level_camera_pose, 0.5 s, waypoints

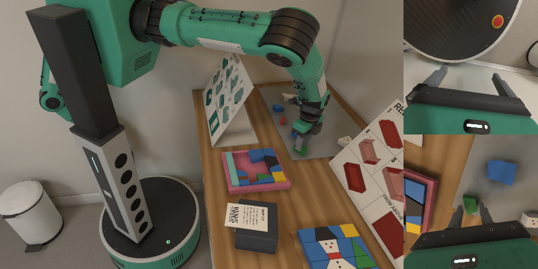R 345 687 755, 0 100 0, 80 0 60, 38. L -520 1126 1123, 0 100 -1, -99 0 -11, 110. Base. Camera 1593, -3 63 77, 100 5 0
R586672439500600500580500560038 L370781531500600499401500489110 B500500500

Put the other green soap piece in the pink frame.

R586673439500600500580500560022
